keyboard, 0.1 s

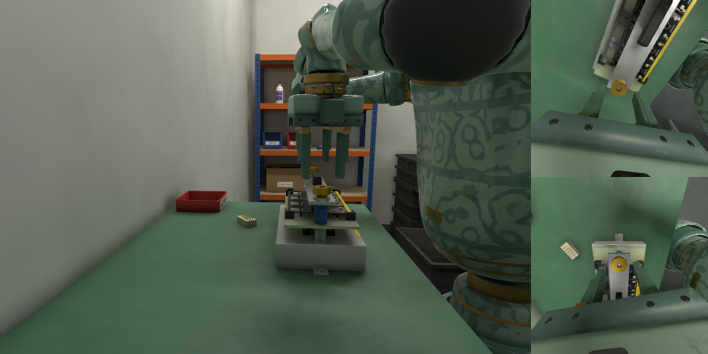R 110 85 763, 1 100 0, 99 -1 16, 48. L 94 84 542, -1 100 0, 99 0 15, 48. Base. Camera 249, 0 17 99, 100 0 0

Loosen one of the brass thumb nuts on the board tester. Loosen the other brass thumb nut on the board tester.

R> f3 e7 L> f4 e5
